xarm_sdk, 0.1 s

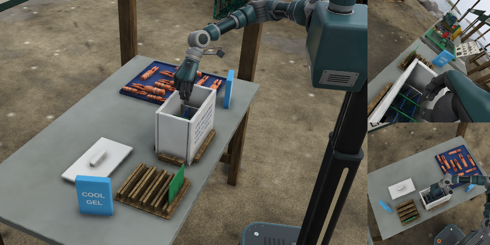R 502 -138 241, 3 5 -100, 29 96 6, 18, tips 15 30 125, 24 63 125, 7 64 125, -10 40 66, -21 39 60. Base. Camera 374 1191 1063, 8 -81 -58, -99 -13 4
arm.set_servo_cartesian([502.1, -137.7, 241.2, 176.6, 1.0, 163.3])
arm.set_gripper_position(162)
arm.move_thumb(14.7, 30.2, 124.5)
arm.move_index(24.2, 63.3, 125.1)
arm.move_middle(6.5, 63.5, 125.5)
arm.move_ring(-9.7, 39.8, 65.9)
arm.move_little(-21.3, 38.9, 59.6)
base.move(0.0, 0.0, 0.0)

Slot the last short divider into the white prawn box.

arm.set_servo_cartesian([500.3, -98.9, 268.5, 177.5, 0.4, 153.5])
arm.move_thumb(14.7, 30.3, 124.5)
arm.move_index(24.1, 62.7, 125.7)
arm.move_middle(6.7, 64.1, 125.3)
arm.move_ring(-9.7, 39.8, 65.7)
arm.move_little(-21.2, 38.8, 59.7)
